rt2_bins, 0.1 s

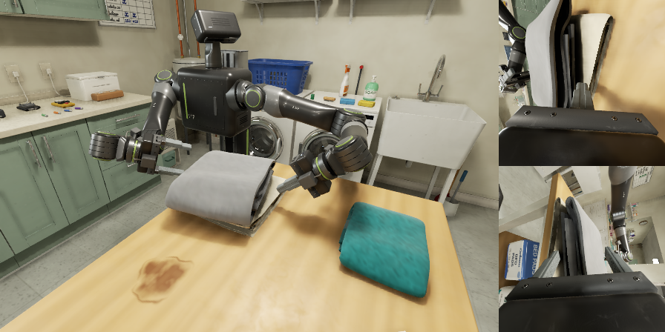R 475 182 102, -67 68 -32, -7 36 93, 88. L 411 478 62, 4 -75 -66, -6 66 -75, 0. Camera 962 664 427, -78 -41 -46, -47 88 2

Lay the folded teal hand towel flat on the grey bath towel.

0 128 128 133 128 128 128 51 128 128 132 128 128 128 254
